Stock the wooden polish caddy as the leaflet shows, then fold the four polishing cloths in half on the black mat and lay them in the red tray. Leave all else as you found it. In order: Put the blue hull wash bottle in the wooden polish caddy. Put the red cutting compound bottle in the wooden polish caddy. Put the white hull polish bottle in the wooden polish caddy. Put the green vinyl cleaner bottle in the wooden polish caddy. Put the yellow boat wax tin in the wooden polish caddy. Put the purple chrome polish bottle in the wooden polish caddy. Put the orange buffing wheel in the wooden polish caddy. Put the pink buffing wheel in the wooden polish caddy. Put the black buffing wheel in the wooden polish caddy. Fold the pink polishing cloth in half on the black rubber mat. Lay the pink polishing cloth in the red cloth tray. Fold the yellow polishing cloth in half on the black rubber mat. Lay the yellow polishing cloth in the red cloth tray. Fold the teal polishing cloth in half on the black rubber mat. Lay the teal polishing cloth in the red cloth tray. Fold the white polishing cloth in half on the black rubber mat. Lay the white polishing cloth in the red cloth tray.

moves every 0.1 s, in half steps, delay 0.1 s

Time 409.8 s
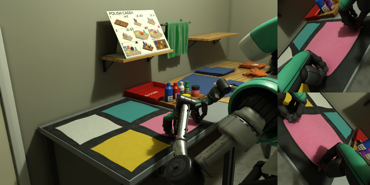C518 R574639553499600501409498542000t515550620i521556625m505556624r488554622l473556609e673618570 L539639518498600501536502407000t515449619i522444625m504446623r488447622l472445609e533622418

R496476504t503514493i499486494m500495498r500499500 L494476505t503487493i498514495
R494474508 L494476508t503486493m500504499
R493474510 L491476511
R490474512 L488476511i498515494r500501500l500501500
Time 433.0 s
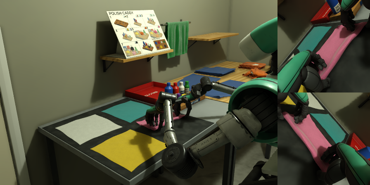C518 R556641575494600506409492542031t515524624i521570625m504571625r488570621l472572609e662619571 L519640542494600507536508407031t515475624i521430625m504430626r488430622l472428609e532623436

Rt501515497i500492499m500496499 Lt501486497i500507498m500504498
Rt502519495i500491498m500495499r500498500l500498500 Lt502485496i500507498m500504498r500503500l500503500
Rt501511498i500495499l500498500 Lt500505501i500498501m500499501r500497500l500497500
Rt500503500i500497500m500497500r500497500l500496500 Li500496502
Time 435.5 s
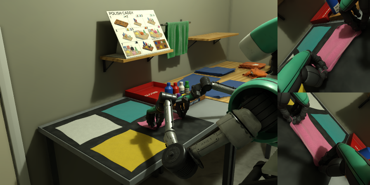C518 R555640574493600506409491542000t515538626i522551626m503551627r488548622l472549609e662619571 L520641542494600507536508407000t516454621i521441625m504443624r488445622l473443610e532623436

Rt503528489i498485494m501491496 Lt502483492l500501500
Rt504536484i498480491m501488494 Lr500501500
R499506501 Li499515494m501505498l500501500
Li499516494r500501500
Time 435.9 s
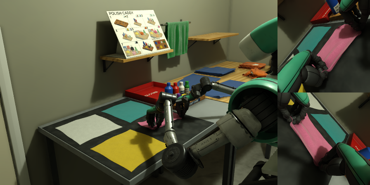C518 R555641574493600506409491541000t513544625i521547625m501551626r488547622l472549609e662619571 L520641542494600507536508407000t516455621i521442625m504444624r488446622l472444610e532623436

Rm504489495
Ll500501500
R500506500 Lt502482491r500501500
R499506499
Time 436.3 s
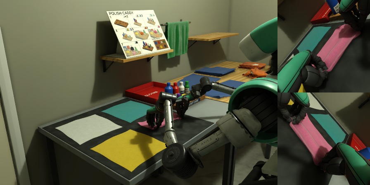C518 R555640574493600507409491542000t514544625i521549625m504551627r488547622l472549609e662619571 L520641542494600507536509407000t516455621i521442625m504444624r488447622l472445610e532623436

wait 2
R499504499 L499498501
R499500499 L499496501
R497494500 L499490501
R499488501 L499484501
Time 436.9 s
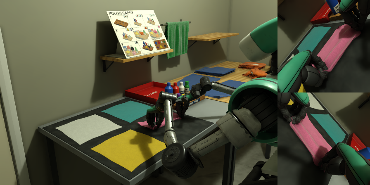C518 R555640574494600506409492542000t515544625i521549625m506551627r488547622l472549609e661619571 L520640542494600506536508407000t516455621i520442625m504444624r488448622l472445610e532623437

R499484501 L499482501
R500482500 L500484500
R500486500 L500488500
R500492500 L500490500
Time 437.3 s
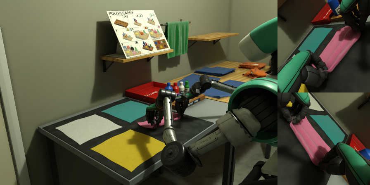C518 R555637574494600506409492542000t515544625i521549625m506551627r488547622l472549609e660618571 L519637542494600507536508407000t516455621i520442625m504444624r488448622l472445610e531621438

R500496500
hold
hold
hold
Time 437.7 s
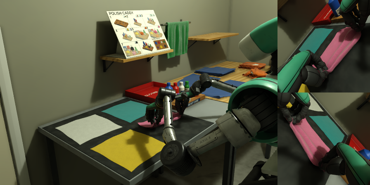C518 R555636574494600506409492542000t515544625i521549625m506551627r488547622l472549609e660617572 L519636542494600507536508407000t516455621i520442625m504444624r488448622l472445610e531621438

R499496501 L499496501
R496490504 L497492503
R493482507501500501500 L494484505501500501500
R488476508503500503500 L491476508503498503500
R484470509503498503500 L488470508503498503500
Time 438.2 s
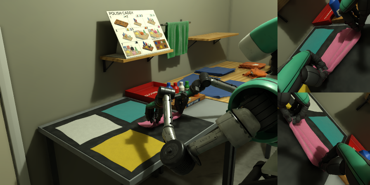C518 R554634576493600507409491541000t515544625i521549625m506551627r488547622l472549609e658616572 L518634543493600507536509407000t516455621i520442625m504444624r488448622l472445610e531620439

R483466511504498504500 L487466509504498504500
R483464514504498504500 L485464511504498504500
R483464514506498503500 L484464512504498504500
R481464515506498503500e481480509 L483464511504498504500
